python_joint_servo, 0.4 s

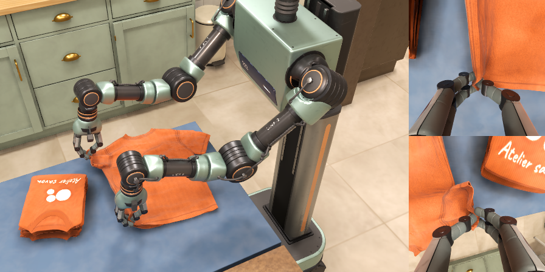R joints 44 -9 66 -5 -99 8, 662 -151 64, 18 5 -98, 98 -7 18, 0, tips 0 -8 146, 12 3 146, -12 4 147. L joints 37 -8 75 -3 -106 -1, 614 155 47, 9 -8 -99, -99 8 -10, 0, tips 0 5 145, 12 -4 147, -12 -2 146. Torso joints 676. Base. Camera 768 993 1162, -31 -66 -68, -91 42 1
right.servo_j([0.763, -0.157, 1.151, -0.080, -1.730, 0.145])
right.gripper.move(0.000)
right.move_thumb(0.000, -0.008, 0.146)
right.move_index(0.012, 0.003, 0.146)
right.move_middle(-0.012, 0.004, 0.147)
left.servo_j([0.646, -0.148, 1.308, -0.046, -1.855, -0.011])
left.gripper.move(0.000)
left.move_thumb(0.000, 0.005, 0.145)
left.move_index(0.012, -0.004, 0.147)
left.move_middle(-0.012, -0.002, 0.146)
torso.move(0.676)
base.move(0.000, 0.000, 0.000)

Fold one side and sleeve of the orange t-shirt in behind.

right.servo_j([0.697, -0.160, 1.311, -0.077, -1.774, 0.135])
right.move_thumb(0.000, 0.022, 0.126)
right.move_index(0.012, -0.019, 0.133)
right.move_middle(-0.012, -0.020, 0.133)
left.servo_j([0.623, -0.143, 1.358, -0.032, -1.856, -0.014])
left.move_thumb(0.000, -0.023, 0.127)
left.move_index(0.012, 0.020, 0.133)
left.move_middle(-0.012, 0.019, 0.134)
